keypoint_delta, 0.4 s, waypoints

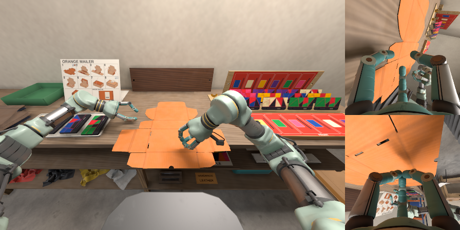R 51 388 323, -45 87 20, -75 -25 -62, 1, tips 0 -10 143, 7 4 143, -7 4 143. L -210 389 499, 83 52 21, 26 -69 68, 40, tips 0 28 147, 25 -15 147, -24 -14 147. Base. Head 0 37. Camera 451, 0 61 79, 100 0 0

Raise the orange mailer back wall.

R483549476505502505493498495t500496503i505503504m495503504 L477527506508451510535447513t500500500i499501499m500500500 B500500500 E500500
